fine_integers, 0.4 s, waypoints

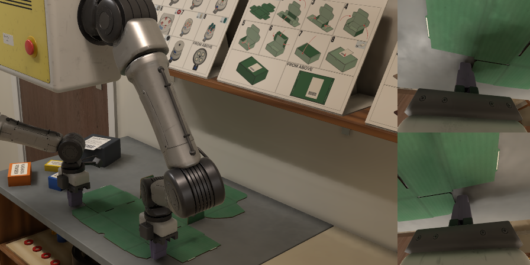R 153 -189 20, 0 0 -100, -1 -100 0, 0. L 156 212 19, 0 0 -100, 0 -100 0, 0. Base. Camera -735 -1294 855, 64 69 -34, 74 -68 1
15273,-18914,2022,-31409,123,-30,0,15568,21172,1927,-31414,66,-10,0,0,0,0

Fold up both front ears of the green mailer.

15362,-17636,1222,-31400,116,-30,12,15478,19895,1727,-31412,75,-29,0,0,15,0
